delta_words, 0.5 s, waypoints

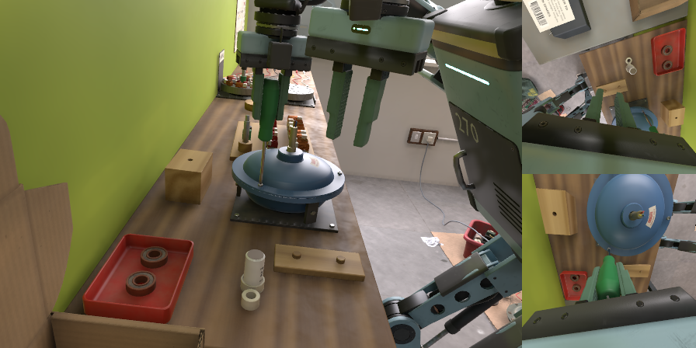R 28 177 634, 0 100 -1, 98 0 20, 27. L 109 129 416, -1 100 1, -84 -1 55, 22. Base. Camera 387, 4 42 91, 100 -9 0

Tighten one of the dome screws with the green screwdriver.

R right 1 up 15 ccw 23 close 27 L right 0
